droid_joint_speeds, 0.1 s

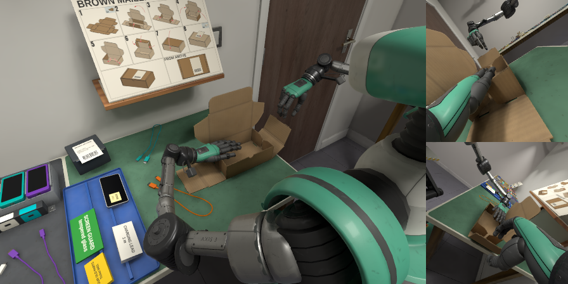R joints 83 66 -74 92 131 -72 -70, 485 -216 995, 1 24 -97, 3 97 24, 44, tips 15 17 125, 24 76 126, 6 77 125, -10 40 66, -21 39 60. L joints 54 38 -56 72 124 -69 -80, 502 81 849, -11 -47 -88, -1 88 -47, 28, tips 51 -106 74, 26 -143 97, 5 -154 102, -17 -144 97, -40 -123 85. Torso joints 250. Base. Camera -32 432 1502, 66 -39 -64, -52 -86 -2

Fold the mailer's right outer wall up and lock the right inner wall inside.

[-0.22, 0.13, 0.10, -0.16, 0.31, -0.07, -0.39, 0.58, 0.000, 0.014, -0.005, 0.000, -0.011, -0.005, 0.000, 0.000, 0.000, 0.000, 0.000, 0.000, 0.000, 0.000, 0.000, 0.00, 0.01, 0.00, 0.01, 0.00, 0.00, 0.00, 0.69, 0.000, 0.000, 0.000, 0.000, 0.000, 0.000, 0.000, 0.000, 0.000, 0.000, 0.000, 0.000, 0.000, 0.000, 0.000, 0.000, 0.000, 0.000, 0.00]
